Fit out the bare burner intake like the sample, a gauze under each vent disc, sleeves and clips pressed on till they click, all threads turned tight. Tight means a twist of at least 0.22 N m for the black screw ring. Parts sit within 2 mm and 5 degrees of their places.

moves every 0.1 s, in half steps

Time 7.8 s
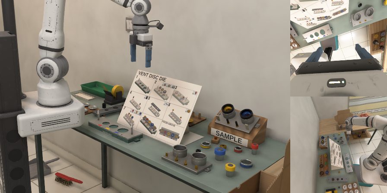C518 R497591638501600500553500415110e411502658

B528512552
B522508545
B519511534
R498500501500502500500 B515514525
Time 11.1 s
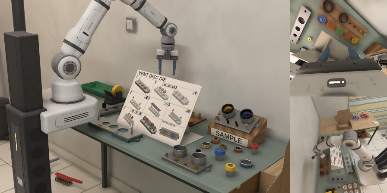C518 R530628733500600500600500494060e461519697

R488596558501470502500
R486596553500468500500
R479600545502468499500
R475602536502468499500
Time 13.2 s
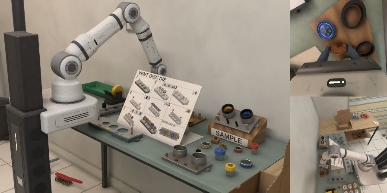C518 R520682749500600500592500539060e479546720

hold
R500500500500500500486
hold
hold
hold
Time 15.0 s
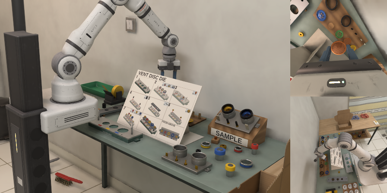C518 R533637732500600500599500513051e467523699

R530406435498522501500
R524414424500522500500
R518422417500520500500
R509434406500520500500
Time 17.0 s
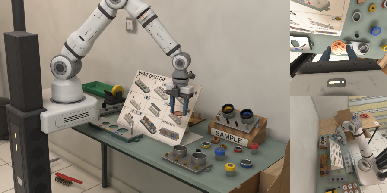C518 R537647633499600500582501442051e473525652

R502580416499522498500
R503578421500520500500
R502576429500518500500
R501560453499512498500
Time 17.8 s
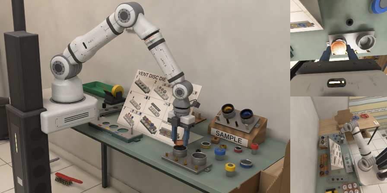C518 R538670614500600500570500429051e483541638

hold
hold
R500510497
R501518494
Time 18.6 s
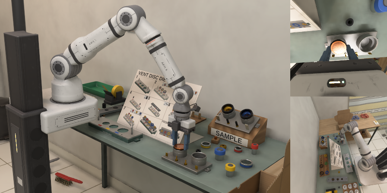C518 R539674613500600500570500429051e485544637

hold
hold
R500500500500500500510
R500500500500500500508
hold
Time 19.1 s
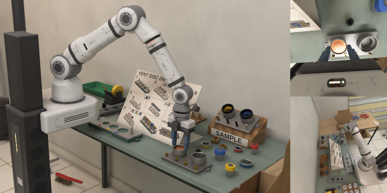C518 R538674613500600500570500429060e485544637

hold
hold
hold
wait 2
R504480502500498500500
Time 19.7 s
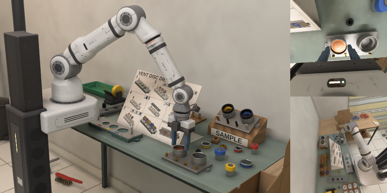C518 R538674613500600500570500429059e485544637

R511458507500494500500
R531436519500488500500
R551428531500482500500
R569428544500480500500
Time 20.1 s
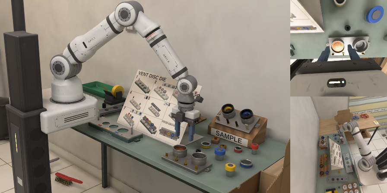C518 R544663616500600500576500435059e483539641

R577434551500480500500
R579442554500480500500
R584448556500478500500
R585452558500478500500
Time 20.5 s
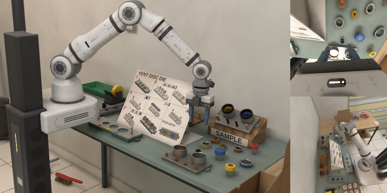C518 R560650627500600500585500447059e487540649

R584454560500480500500
R583458564500480500500
R582460567502478499500
R577466577502478499500
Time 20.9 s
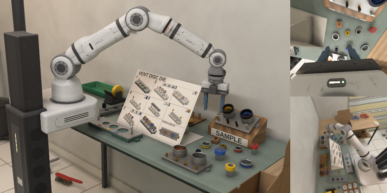C518 R578641641500600500592500460059e494547656

R568472584500480500500
R549484596500480500500
R528494606502480499500
R501506610502480499500
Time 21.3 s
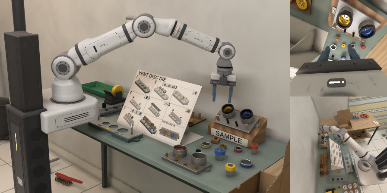C518 R588637660500600500597500474059e499555666

R481514607500480500500
R465522603500478500500
R455526600502478499500
R444532594502480499500
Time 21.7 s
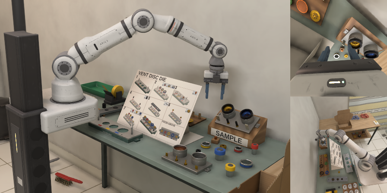C518 R582641682500600500599500489059e496549676

R439534590500480500500
R435538585500480500500
R434542584500480500500
R433544580500480500500
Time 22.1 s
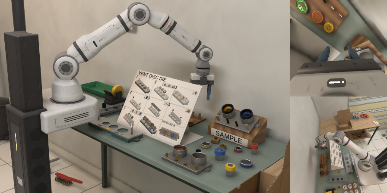C518 R569649700500600500600500504059e491543686

R435548578501478502500
R435552575501478502500
R435556573500480500500
R437564566500480500500
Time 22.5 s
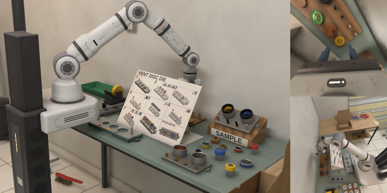C518 R556660716500600500598500519059e488542695

R445568557500480500500
R465564536501484502500
R481550518501490502500
R494528505
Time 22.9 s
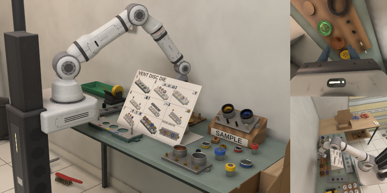C518 R548673724500600500595501530059e489547702

R497510503500498500500
hold
hold
hold
hold
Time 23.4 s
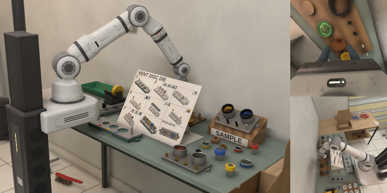C518 R548675725500600500595501531059e490548702

hold
R502498499
hold
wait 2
R499516498
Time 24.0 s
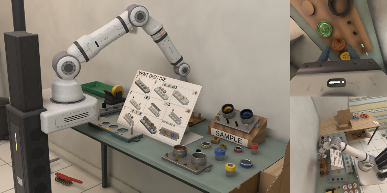C518 R548674725500600500595500531059e490548702

R497532497
R497540497
R499534498
R500518500
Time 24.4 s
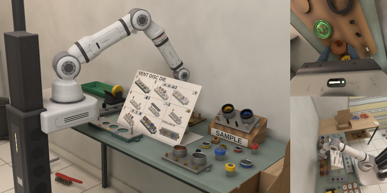C518 R548682724499600500595501531059e492552703

R500506500
hold
R500500500500500500487
R500500500
hold
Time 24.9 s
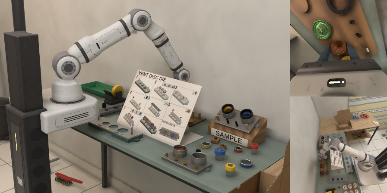C518 R548682724499600500595501531053e492553703

hold
hold
hold
R500478500
R502456499
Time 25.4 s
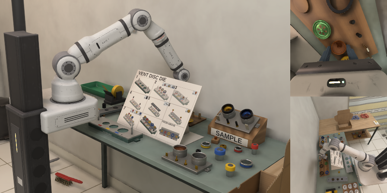C518 R548681724499600500595501531051e492552703

R510428490502506499500
R521414478500512500500
R540412457500518500500
R555424443500520500500
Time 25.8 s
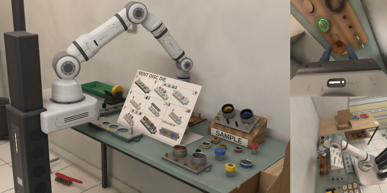C518 R552665720500600500597500523051e488543698

R563436431500520500500
R568444428500520500500
R569450424500520500500
R570454421500520500500
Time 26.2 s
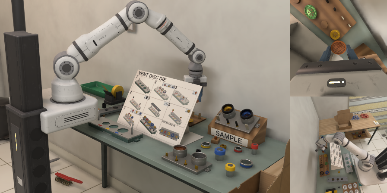C518 R565652705500600501600500509051e490543688

R569456419498520501500
R566460416497522500500
R562464411499522498500
R558466410500520500500
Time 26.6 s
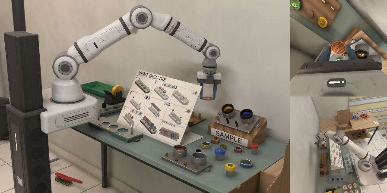C518 R579644688500600500600500494051e495548679

R552470405500520500500
R545476400500520500500
R532482392499520498500
R516488389499520498500
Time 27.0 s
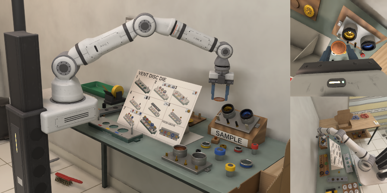C518 R588639667500600500598500479051e499555669

R496500390500522500500
R478512392500522500500
R463522396500520500500
R454528401499520498500
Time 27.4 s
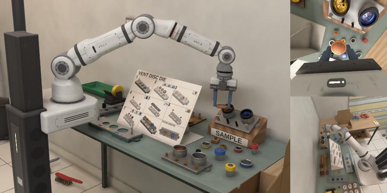C518 R585640644500600500594500465051e498554658

R448532403500520500500
R446534405500520500500
R445538406498520501500
R444540409498520501500
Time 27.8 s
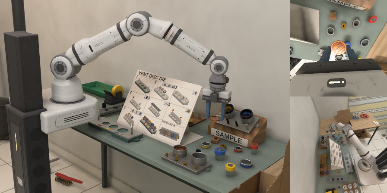C518 R574648624500600500587500452051e494550647

R444542411500520500500
R445546413500522500500
R447552415500522500500
R449560420498520501500
